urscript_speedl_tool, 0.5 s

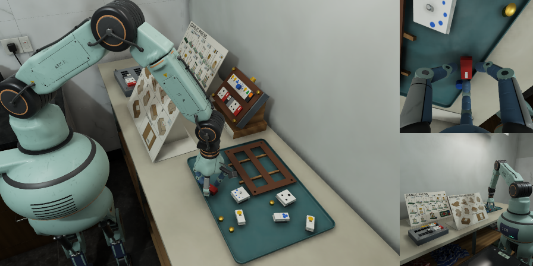R 30 756 636, 0 100 0, -94 0 -33, 40, tips 0 -28 146, 24 14 147, -24 14 147. Base. Camera 792, 0 64 77, 100 0 0

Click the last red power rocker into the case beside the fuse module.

speedl(in_tool([0.000, 0.000, 0.000, 0.00, 0.00, 0.00]), a=5)
rq_move(213)
set_thumb([0.000, 0.017, 0.000])
set_index([-0.014, -0.008, -0.001])
set_middle([0.014, -0.008, -0.001])
set_base([0.000, 0.000, 0.000])
